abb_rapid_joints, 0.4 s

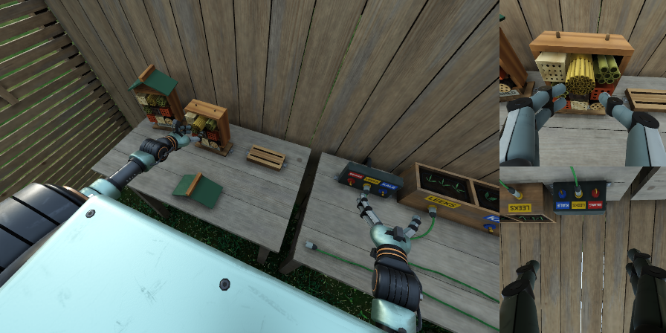R joints -30 4 128 -13 -25 -77, 477 -264 297, 96 -8 -27, 6 100 -7, 126, tips 0 -75 146, 12 74 147, -12 74 147. L joints -10 45 88 -134 16 -91, 574 499 224, 89 2 -46, 1 -100 -1, 48, tips 0 33 145, 12 -33 147, -12 -32 147. Torso joints 931. Base. Camera 116 30 841, 52 22 -83, 40 -92 0
T_ROB_R: MoveAbsJ [-29.9,3.8,127.8,-12.9,-24.8,-77.4], vmax, fine, tool0;
T_ROB_R: g_MoveTo 126.1;
T_ROB_R: Set_thumb [0.0,-74.9,145.6];
T_ROB_R: Set_index [11.5,73.7,146.7];
T_ROB_R: Set_middle [-11.5,73.7,146.7];
T_ROB_L: MoveAbsJ [-9.9,45.3,88.2,-133.8,16.1,-91.4], vmax, fine, tool0;
T_ROB_L: g_MoveTo 48.0;
T_ROB_L: Set_thumb [0.0,32.6,145.4];
T_ROB_L: Set_index [11.5,-32.8,146.6];
T_ROB_L: Set_middle [-11.5,-32.3,146.6];
Set_torso [931.2];
Set_base [0.0,0.0,0.0];

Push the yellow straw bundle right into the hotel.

T_ROB_R: MoveAbsJ [-29.9,3.7,127.9,-12.9,-24.8,-77.5], vmax, fine, tool0;
T_ROB_R: Set_index [11.5,73.6,146.8];
T_ROB_R: Set_middle [-11.5,73.6,146.8];
T_ROB_L: MoveAbsJ [-9.8,43.9,88.4,-135.8,15.9,-90.8], vmax, fine, tool0;
T_ROB_L: g_MoveTo 23.5;
T_ROB_L: Set_thumb [0.0,15.2,142.3];
T_ROB_L: Set_index [11.5,-17.2,144.6];
T_ROB_L: Set_middle [-11.5,-17.6,144.5];
